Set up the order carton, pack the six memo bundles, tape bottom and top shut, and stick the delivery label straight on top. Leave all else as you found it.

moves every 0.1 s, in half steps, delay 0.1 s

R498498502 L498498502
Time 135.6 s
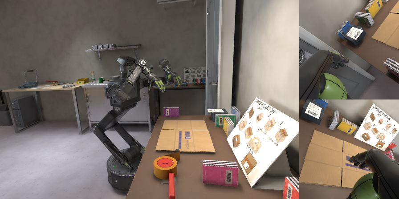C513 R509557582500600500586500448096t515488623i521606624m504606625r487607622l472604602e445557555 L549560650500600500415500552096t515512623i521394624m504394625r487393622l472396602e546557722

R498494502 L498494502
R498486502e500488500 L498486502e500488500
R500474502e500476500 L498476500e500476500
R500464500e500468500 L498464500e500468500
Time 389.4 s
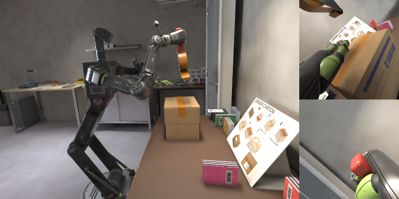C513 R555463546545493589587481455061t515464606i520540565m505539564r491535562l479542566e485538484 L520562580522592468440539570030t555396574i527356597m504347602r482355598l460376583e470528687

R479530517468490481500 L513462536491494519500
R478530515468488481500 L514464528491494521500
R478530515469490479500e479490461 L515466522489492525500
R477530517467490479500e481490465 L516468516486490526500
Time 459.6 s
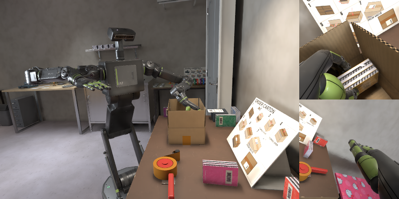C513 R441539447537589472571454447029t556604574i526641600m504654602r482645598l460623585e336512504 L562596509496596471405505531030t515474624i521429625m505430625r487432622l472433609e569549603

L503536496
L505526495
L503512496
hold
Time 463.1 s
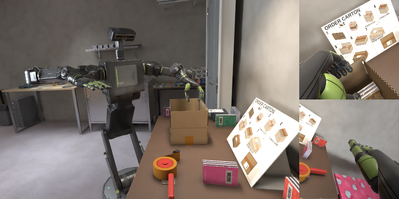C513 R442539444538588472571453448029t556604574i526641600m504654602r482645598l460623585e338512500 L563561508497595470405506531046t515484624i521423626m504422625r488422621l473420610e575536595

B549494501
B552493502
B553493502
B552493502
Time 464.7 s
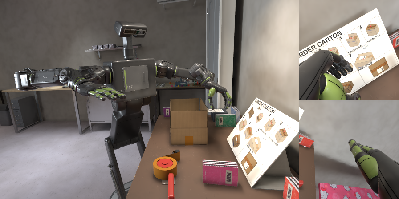C513 R464539399538589473572454448029t556604574i526641600m504654602r482645598l460623585e359512454 L584561463497596471405506530046t515484624i521423626m504422625r488422621l473420610e595536552

hold
hold
hold
L525500540504500503500
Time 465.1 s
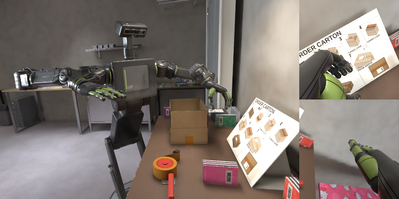C513 R464539399538589473572453448029t556604574i526641600m504654602r482645598l460623585e359512454 L584561463497596471405506530046t515484624i521423626m504422625r488422621l473420610e595536552

L550500578508500503500
L561498597508498503500
L561498597508498503500
L559498595510500503500
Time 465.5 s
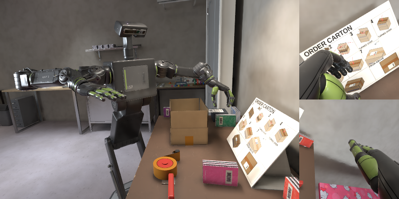C513 R464539398538589473572453448029t556604574i526641600m504654602r482645598l460623585e359512454 L593562477495597475405503530046t515484624i521423626m504422625r488422621l473420610e595531569

L558498593510500503500
L558498591510498503500
L558500591510498503500
L558498593510498503500
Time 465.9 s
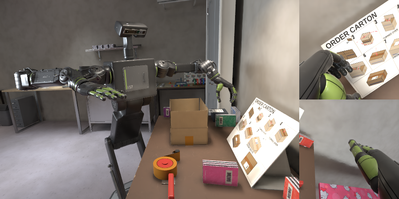C513 R464539399538589473572453448029t556604574i526641600m504654602r482645598l460623585e359512454 L606562497492598482404498529046t515484624i521423626m504422625r488422621l473420610e589518591

L558498593509500505500
L558498591508500503500e457456551
L558500591508498503500
L558500591510498503500
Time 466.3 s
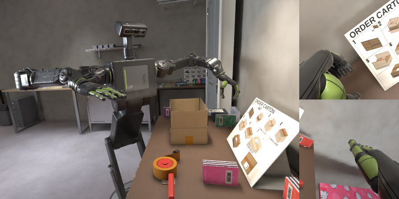C513 R464539399538589473572453448029t556604574i526641600m504654602r482645598l460623585e359512454 L619562518489599488404493528046t515484624i521423626m504422625r488422621l473420610e579505605

L558500593510498503500
L558500591510498503500
L558502589510500503500
L556506589508500503500
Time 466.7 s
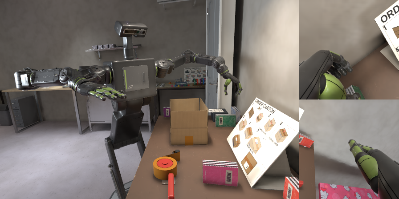C513 R464539399538589473572453448029t556604574i526641600m504654602r482645598l460623585e359512454 L632563538487599495404488526046t515484624i521423626m504422625r488422621l473420610e572499611

L553514586508498501500
L551522582508498501500
L550530578506500501500
L548538573506500501500
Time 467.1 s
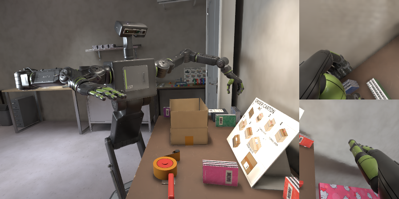C513 R464539399538589473572453448029t556604574i526641600m504654602r482645598l460623585e359512454 L642565555485599500404485525046t515484624i521423626m504422625r488422621l473420610e571498612

L547546571
L543556567504500501500
L540564564
L536572560
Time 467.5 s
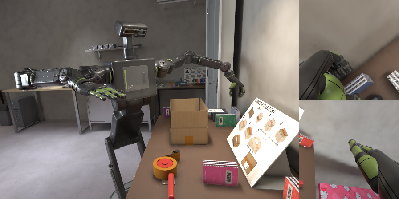C513 R464539399538589473572453448029t556604574i526641600m504654602r482645598l460623585e359512454 L654577574483598503405483525046t515484624i521423626m504422625r488422621l473420610e574502610

L533572553
L520544533
L507512511
hold
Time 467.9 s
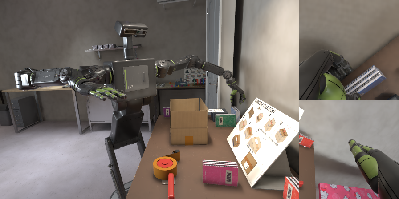C513 R464539399538589473572454448029t556604574i526641600m504654602r482645598l460623585e359512454 L661591585483598504405482525046t515484624i521423626m504422625r488422621l473420610e579509606

hold
hold
hold
L498498498
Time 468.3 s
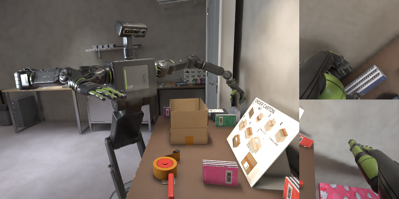C513 R464539399538589473572454448029t556604574i526641600m504654602r482645598l460623585e359512454 L661591585483599504405483525046t515484624i521423626m504422625r488422621l473420610e579509606

L497498495
hold
hold
hold
L496518499t500507500i500493500m500493500r500493500l500493500
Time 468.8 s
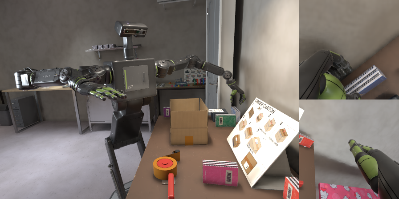C513 R464539399538589473572454448029t556604574i526641600m504654602r482645598l460623585e359512454 L661591584483599504405483525046t515484624i521423626m504422625r488422621l473420610e579508606

L496540499
L496550499
L496546501
L496538499
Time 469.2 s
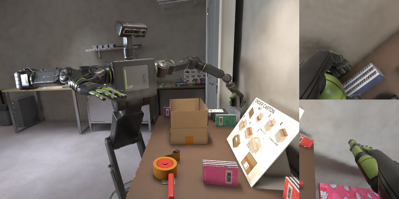C513 R464539399538589473572453448029t556604574i526641600m504654602r482645598l460623585e359512454 L660598584483599504405483525059t515490624i521416626m504416625r487416621l473413610e581511604

L498532500
L498528500
L498524500
L498514498
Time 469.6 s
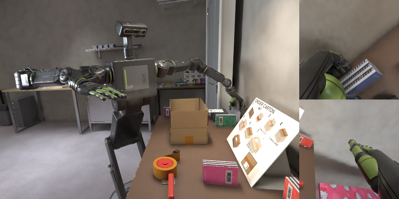C513 R464539399538589473572454448029t556604574i526641600m504654602r482645598l460623585e359512454 L660606584483598504405483525060t515490624i521416626m504415625r487415621l473413610e583514602

hold
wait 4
L498496500
hold
hold
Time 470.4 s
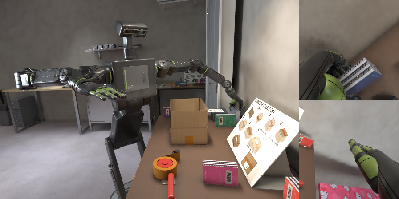C513 R464539399538589473572454448029t556604574i526641600m504654602r482645598l460623585e359512454 L660608584483599504405483525060t515490624i521416626m504415625r487415621l473413610e583515601

Lt500493500i500505500m500505500r500505500l500504500
hold
Lr500505500
Lt500496500i500505500m500505500r500505500l500503500
Lt500496500i500505500r500505500l500503500
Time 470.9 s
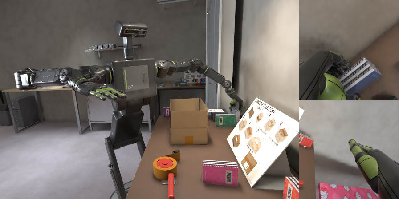C513 R464539399538589473572454448029t556604574i526641600m504654602r482645598l460623585e359512454 L660608584483599504405483525049t515484624i521421626m504420625r488420621l473417610e583514601

Li500505500m500504500r500505500l500503500
Lt500496500i500506500m500504500r500505500l500503500
Lt500496500i500501500m500504501r500505500l500503500
Lm500504501r500504500l500503500
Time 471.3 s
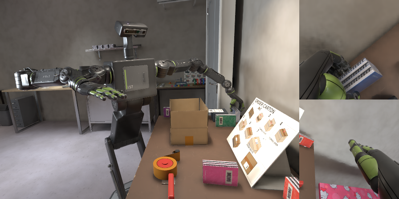C513 R464539399538589473572454448029t556604574i526641600m504654602r482645598l460623585e359512454 L660608584483599504405483525039t515480624i521427626m504425625r488427621l473421610e583514601

Lt500496500m500505500r500504500l500503500
Lt500496500m500506500r500504500l500503500
Lt500496500m500501500r500504500l500503500
Lt501484496i500509498m500504498r500501500l500507500
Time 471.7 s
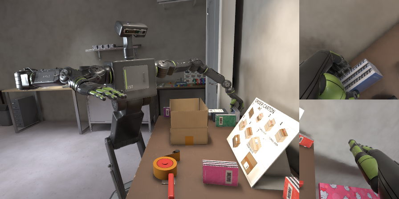C513 R464539399538589473572454448029t556604574i526641600m504654602r482645598l460623585e359512454 L660608584483599504405483525035t515477625i521425626m504429626r488430621l473424610e583515601

Lt503468488i499518495m500509496r500504499
L498492500t505456480i499524493m501514495r501506498
L498468500t504459481m501514495
L500442502t504459481i500525493m501515495r501507498l500502500
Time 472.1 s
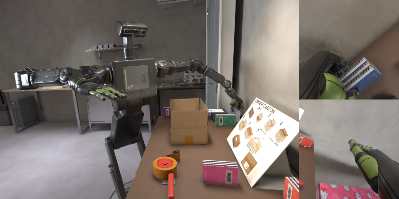C513 R464539399537589473572454448029t556604574i526641600m504654602r482645598l460623585e359512454 L660608584483598504405483525030t517473624i521427625m504429625r488431621l473431610e583514601

L498422502t503460481i500526492
L496412499
L496404499t502460481
L498400500
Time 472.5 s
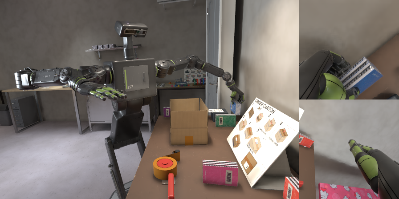C513 R464539399538589473572454448029t556604574i526641600m504654602r482645598l460623585e359512454 L660591584484599504405483525030t517473624i522428625m504429626r488431621l473433610e579508606

L500398498e479484519
L498396498
L498394500
L498394500
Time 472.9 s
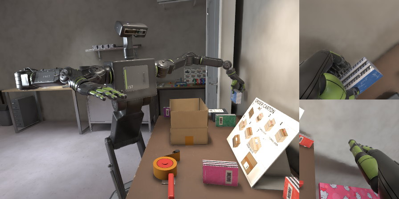C513 R464539399537589473572454448029t556604574i526641600m504654602r482645598l460623585e359512454 L660569584484599504405483524030t517473624i522428625m504429626r488431621l473433610e574504611

L498396500
L498404498
L498438498
hold
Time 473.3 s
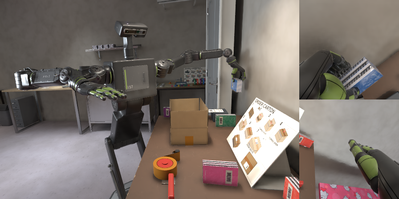C513 R464539399538589473572453448029t556604574i526641600m504654602r482645598l460623585e359512454 L660550585484599504405483524030t517473624i522428625m504429626r488431621l473433610e573501611

Lt501460481
L498498500
hold
B498494500
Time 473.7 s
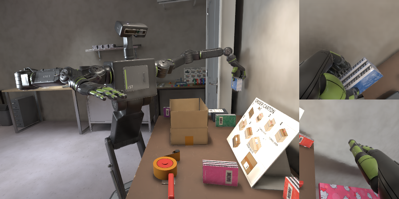C513 R464539399537589473572454448029t556604574i526641600m504654602r482645598l460623585e359512454 L660548585483598504405483524030t516473624i522428625m504429626r488431621l473433610e573501611

B495482500
B492470500
B489460500
B486451499
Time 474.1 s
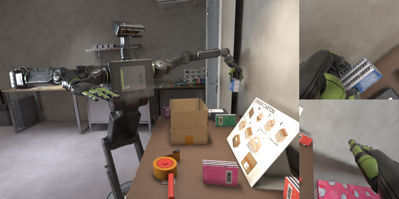C513 R459539397537589472572454448029t556604574i526641600m504654602r482645598l460623585e352512452 L655549583483598504405482525030t516473624i522428625m504429626r488431621l473433610e566500609

B484444499
B483441499
B483440500
B484443500
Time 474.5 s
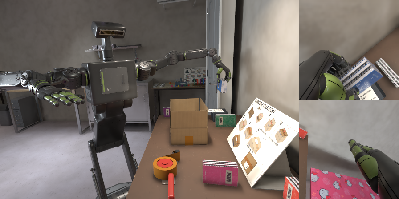C513 R429539389538589473572453448029t556604574i526641600m504654602r482645598l460623585e328512446 L626547574483599504405483525030t516473624i522428625m504429626r488431621l473433610e542500602

B486447500
Lt500460481 B487454499
B490463499
B493474500
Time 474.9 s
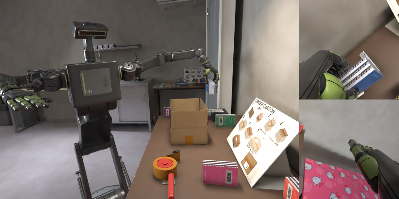C513 R407539382538588473572453448029t556604574i526641600m504654602r482645598l460623585e305512438 L604547567484599504405483525030t516473624i522428625m504429626r488431621l473433610e519501594

B496486500
hold
hold
hold
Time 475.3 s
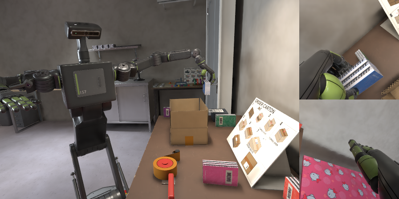C513 R401539380538588473571453448029t556604574i526641600m504654602r482645598l460623585e297512436 L598547565484599504405483525030t515473624i522428625m504429626r488431622l472433610e512501592

hold
hold
hold
hold
